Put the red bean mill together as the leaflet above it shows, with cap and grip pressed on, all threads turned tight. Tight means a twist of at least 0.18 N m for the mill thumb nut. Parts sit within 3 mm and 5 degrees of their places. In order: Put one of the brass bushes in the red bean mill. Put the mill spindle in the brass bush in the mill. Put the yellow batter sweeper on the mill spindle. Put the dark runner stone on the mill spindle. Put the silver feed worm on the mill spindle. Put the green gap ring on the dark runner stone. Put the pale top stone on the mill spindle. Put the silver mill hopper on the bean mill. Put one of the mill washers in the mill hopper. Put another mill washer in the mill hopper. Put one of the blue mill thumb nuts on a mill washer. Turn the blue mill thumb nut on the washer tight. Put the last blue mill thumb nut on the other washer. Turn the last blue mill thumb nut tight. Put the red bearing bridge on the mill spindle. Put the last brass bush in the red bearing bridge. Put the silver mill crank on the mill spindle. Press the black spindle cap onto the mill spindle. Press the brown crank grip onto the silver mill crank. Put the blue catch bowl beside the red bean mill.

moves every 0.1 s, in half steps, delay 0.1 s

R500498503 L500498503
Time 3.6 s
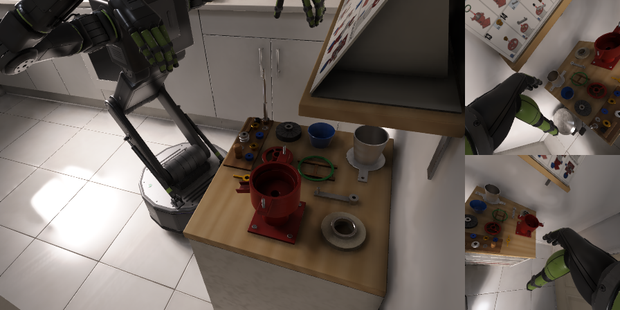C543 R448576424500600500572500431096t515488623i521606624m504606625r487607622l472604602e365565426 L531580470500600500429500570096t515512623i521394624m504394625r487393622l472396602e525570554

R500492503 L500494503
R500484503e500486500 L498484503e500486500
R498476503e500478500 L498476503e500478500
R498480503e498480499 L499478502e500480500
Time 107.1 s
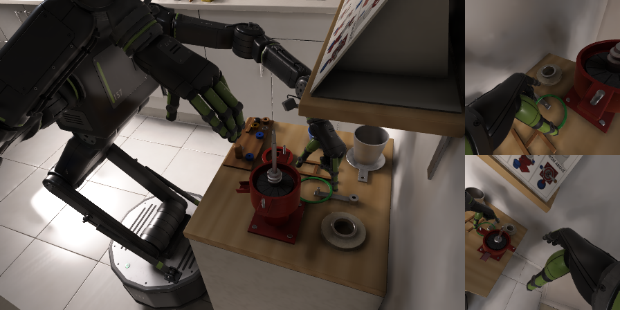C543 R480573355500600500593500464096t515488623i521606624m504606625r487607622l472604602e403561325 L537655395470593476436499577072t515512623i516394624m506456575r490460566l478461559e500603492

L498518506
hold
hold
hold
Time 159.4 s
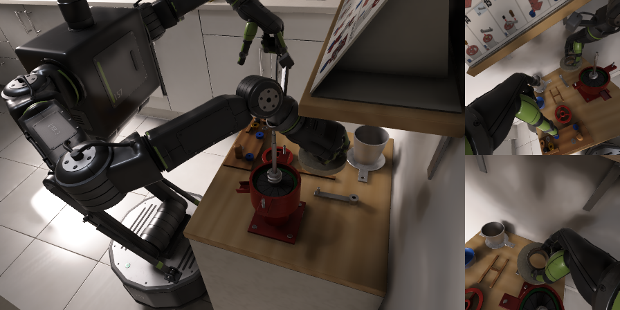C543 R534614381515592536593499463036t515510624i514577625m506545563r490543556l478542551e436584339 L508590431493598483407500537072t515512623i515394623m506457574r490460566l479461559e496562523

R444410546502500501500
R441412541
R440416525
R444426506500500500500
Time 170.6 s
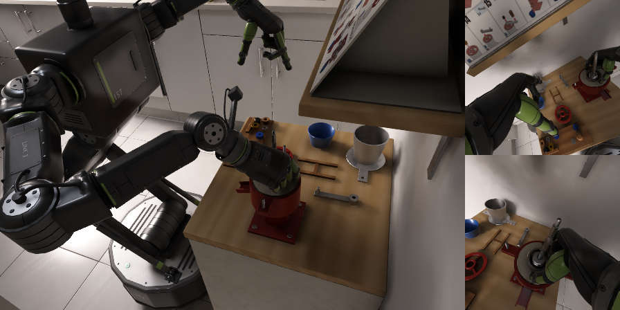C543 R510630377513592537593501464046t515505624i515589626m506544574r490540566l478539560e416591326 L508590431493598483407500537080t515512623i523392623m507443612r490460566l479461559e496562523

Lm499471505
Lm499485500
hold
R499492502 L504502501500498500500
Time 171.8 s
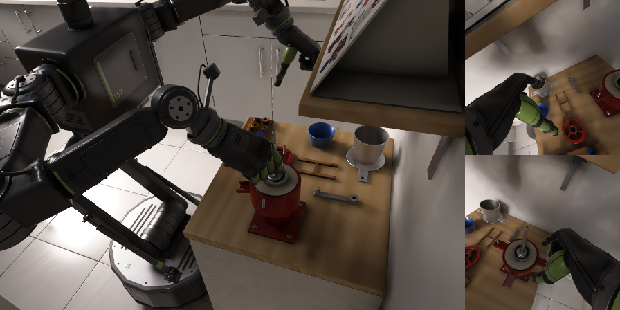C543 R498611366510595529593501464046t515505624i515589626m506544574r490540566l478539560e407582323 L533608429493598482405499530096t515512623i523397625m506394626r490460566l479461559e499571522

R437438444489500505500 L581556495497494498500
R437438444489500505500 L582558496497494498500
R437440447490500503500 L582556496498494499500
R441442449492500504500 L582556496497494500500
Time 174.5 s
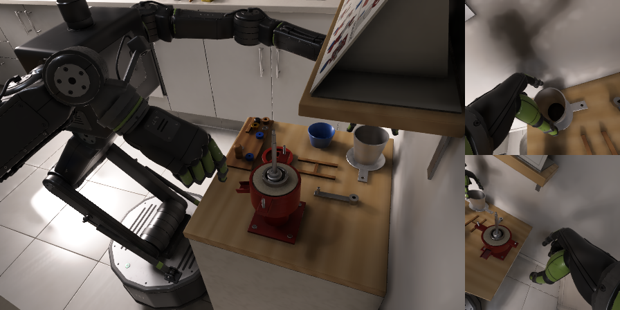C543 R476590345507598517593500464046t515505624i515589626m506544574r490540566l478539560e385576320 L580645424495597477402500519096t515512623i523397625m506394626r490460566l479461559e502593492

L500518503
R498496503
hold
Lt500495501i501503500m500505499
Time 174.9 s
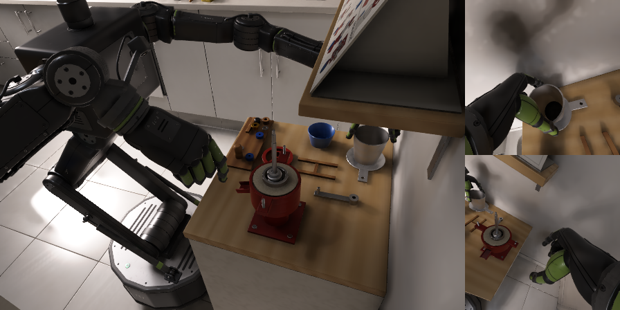C543 R476590345507598517593500464046t515505624i515589626m506544574r490540566l478539560e385576320 L581650424495597476402499519096t515512623i523397625m506394626r490460566l479461559e501595491

L498498503
Lt500495501i500498499m500505500
Lt500497501m500506501
Lm500506501
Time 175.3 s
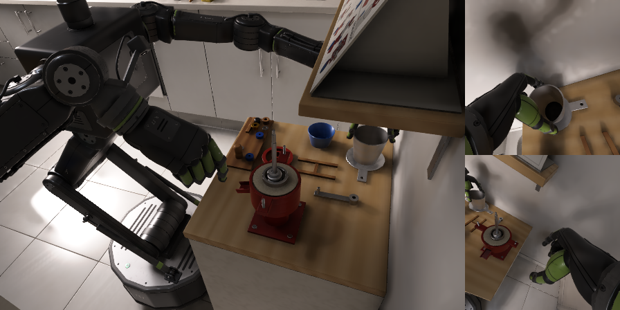C543 R476590345507598517593500464046t515505624i515589626m506544574r490540566l478539560e385576320 L581650424495597476402500519096t515510623i524400626m506400625r490460566l479461559e501595491

Lm500505500
Lm500504500
Lm500505500
Lm500505500
Lm501500500
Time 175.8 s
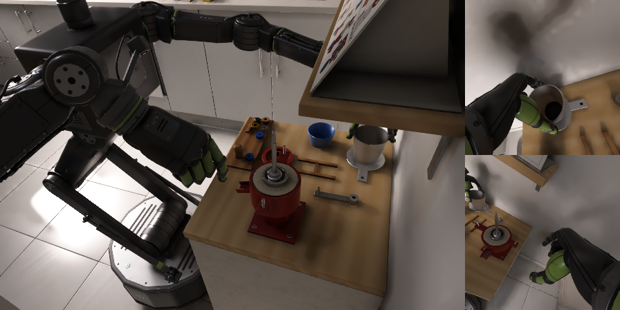C543 R475590345507598517593500464046t515505624i515589626m506544574r490540566l478539560e385576320 L581650424495597476402500519092t515511623i523399626m506407626r490460566l479461559e501595491

Lt500489503i500501501m500502500r500500499
Lt500480503i500505501m500506499r500500497l500500498
Lt501474504i500508502m500511499
Lt500478503m500513499r500500497l501500497
Lt500481502i499509502m500515499r500500497
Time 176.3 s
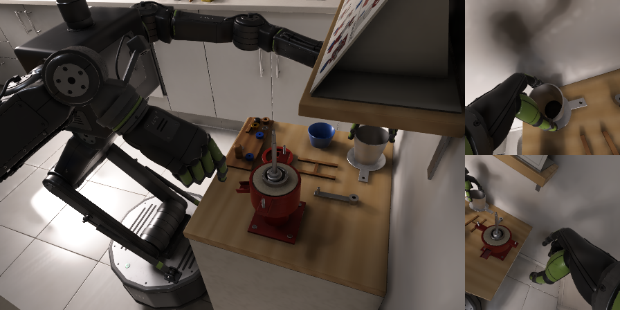C543 R475590345507598517593500464046t515505624i515589626m506544574r490540566l478539560e385576320 L580650424495597477402499519087t515505625i524400626m506405625r490460564l479461558e501595491

Lr500500497l501499498
Lr500500497l500500498
hold
Li500507502r500499497l500500498
hold
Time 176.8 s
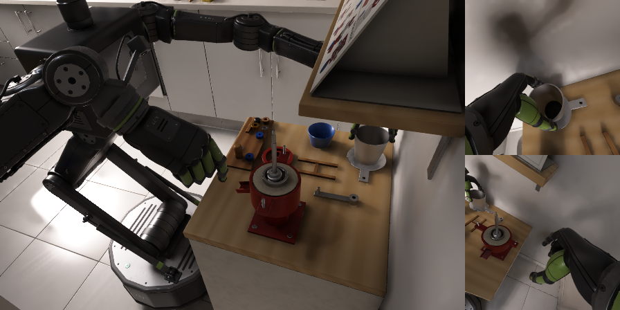C543 R476590345506598517593500464046t515505624i515589626m506544574r490540566l478539560e385576320 L581650424495597476402500519087t515505625i523401626m506406625r491460559l479461554e501595491

hold
L498500503t499481502i499509502r499499498l500499498
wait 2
L496476502r500498499l500499499
L492452501
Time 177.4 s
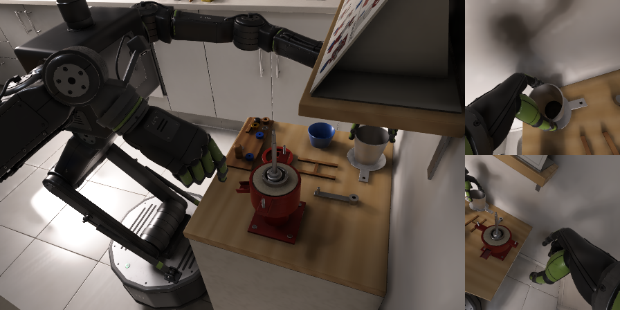C543 R475590345507598517593500464046t515505624i515589626m506544574r490540566l478539560e385576320 L581650424495597476402500519087t515505625i524400626m506406625r490459556l478459551e501595491

L474430496497502500500
L450426493e506460549
Re504500501 L431424489500504500500e503456550
L419428488e503458544
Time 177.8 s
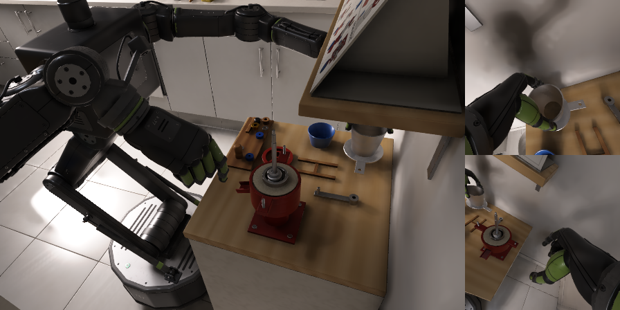C543 R476590345507598517593500464046t515505624i515589626m506544574r490540566l478539560e385576320 L575639423495597476402500520087t514505625i524401626m506406625r490457556l478458551e502589498

L416424483
L415432485499502502500
L416428483499504502500
L416428483
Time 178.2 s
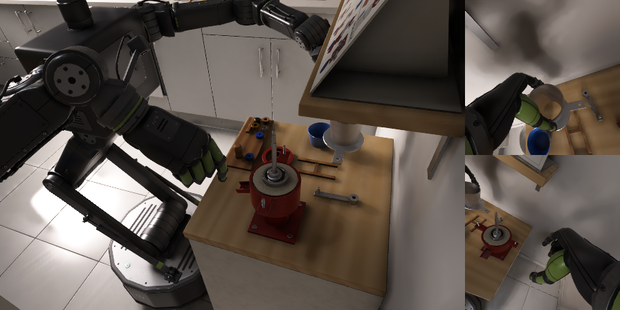C543 R475590345506598517593500464046t515505624i515589626m506544574r490540566l478539560e385576320 L558624420495597476402500521087t514505625i524401626m506406625r490457556l478458551e502581507

L416428483500504500500
L415426480e496460495
L418426477t501482502e494454491
L419426475499502502500e494454481
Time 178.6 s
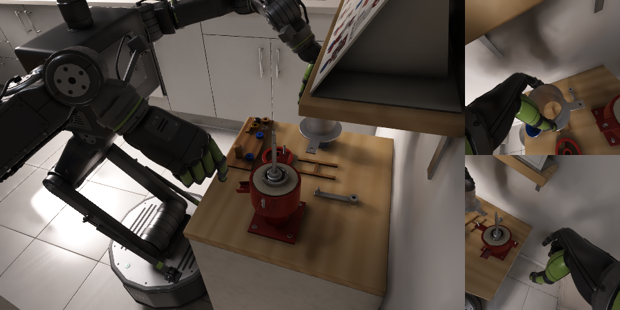C543 R476590345506598517593500464046t515505624i515589626m506544574r490540566l478539560e385576320 L540610416495597476403500523087t514505625i524401626m506406625r490457556l478458551e501574509

L421428472e493456475
L425428470
L427426464
L430424456
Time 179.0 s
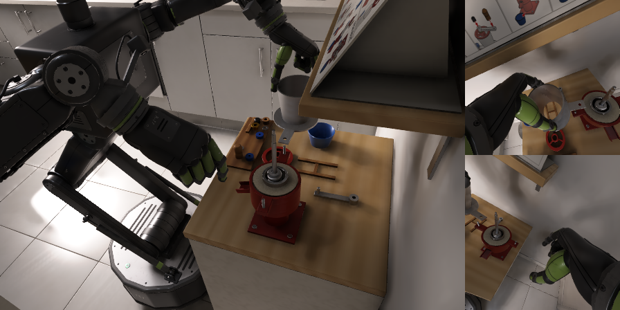C543 R476590345506598517593500464046t515505624i515589626m506544574r490540566l478539560e385575320 L524595410494597476403500524086t515505625i524401626m506406625r490457556l478458551e500564504

L439426448
L446430441500498500500
L456436428500496500500e467454416
L467442419500496500500e460458409
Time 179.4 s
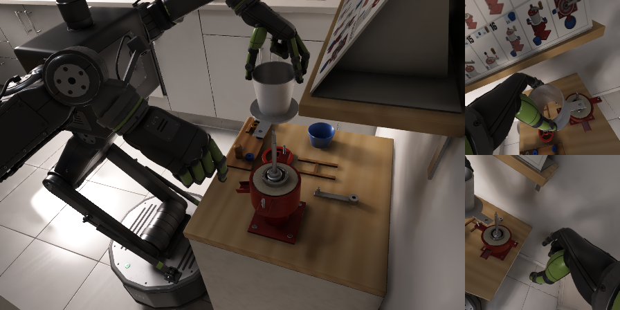C543 R475590345506598517593500464046t515505624i515589626m506544574r490540566l478539560e385575320 L510580399494597476403500523086t515505625i524401626m506406625r490457556l478458551e496555491

L480456419500496500500e459472411
L490474429498494499500e463486421
L497502453e479502447
L499526477498498499500e496514475
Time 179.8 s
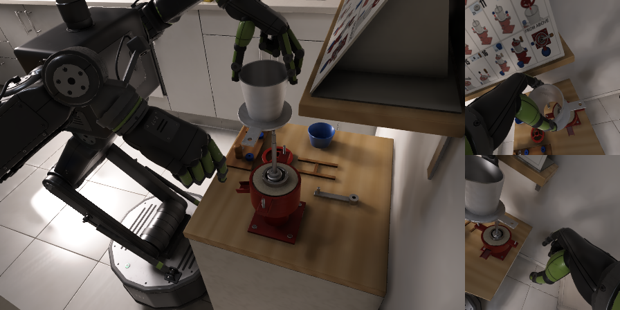C543 R475590345507598517593500464046t515505624i515589626m506544574r490540566l478539560e385575320 L505572381495597477402499520086t515505625i524401626m506406626r490457556l478458551e488548472

L508558493e512530494
L512584497e522542501
L514598498e523548502
L510600497e520550500
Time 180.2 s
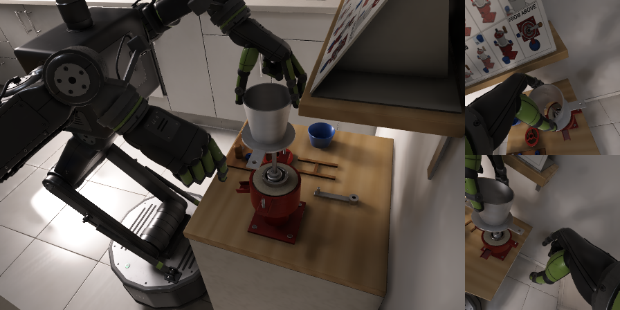C543 R476590345507598517593500464046t515505624i515589626m506544574r490540566l478539560e386575320 L507584377495597476402500519086t515505625i524401626m506406626r490457556l478458551e490554470

L508580499e514540498
L506554502
L502524504
L498510503
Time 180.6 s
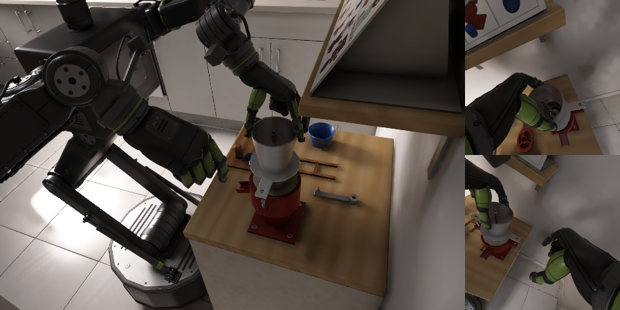C543 R476590345506598517593500464046t515505624i515589626m506544574r490540566l478539560e385575320 L509601376495597476402500519086t515505625i524401626m506406626r490457556l478458551e493562470

L499496502
hold
hold
hold
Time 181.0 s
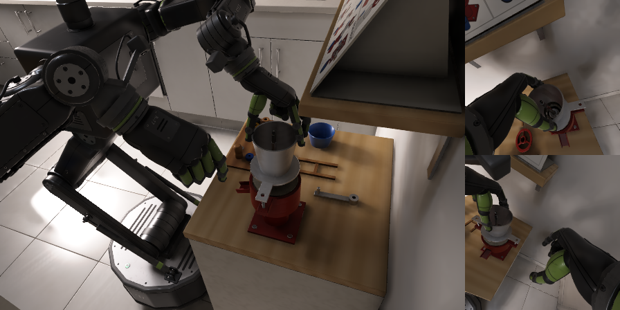C543 R475590345507598517593500464046t515505624i515589626m506544574r490540566l478539560e385575320 L509603376495597476402500519086t515505625i524401626m506406626r490457556l478458551e493563470

hold
hold
hold
L499494504
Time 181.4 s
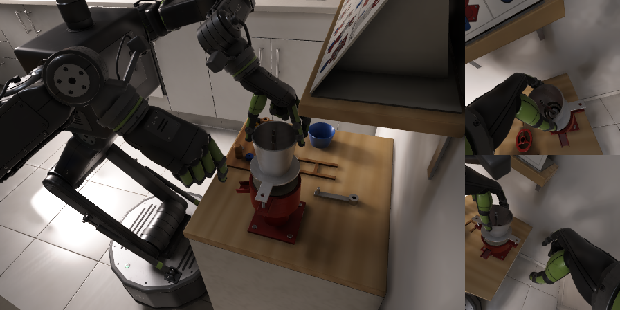C543 R476590345506598517593500464046t515505624i515589626m506544574r490540566l478539560e385575320 L509603376495597476402500519086t515505625i524401626m506406626r490457556l478458551e493563470

hold
hold
hold
L498500506497498500500
L499504509496498499500
